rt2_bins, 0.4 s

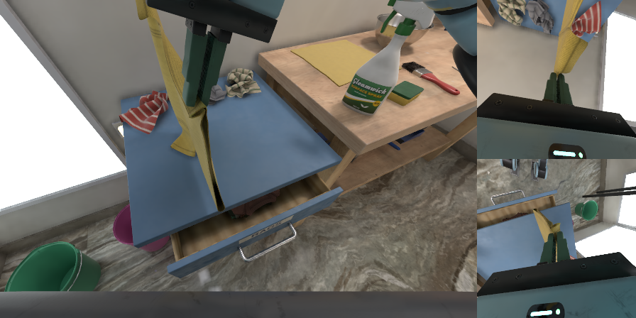R 402 49 444, -15 32 -94, -39 85 35, 5. L 638 163 518, 67 27 -69, -40 91 -4, 3. Base. Head 0 52. Camera 207 0 568, 62 0 -79, 0 -100 0

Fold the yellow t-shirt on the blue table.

0 140 101 98 119 124 128 239 140 101 98 119 133 123 255 128 128 128 128 128
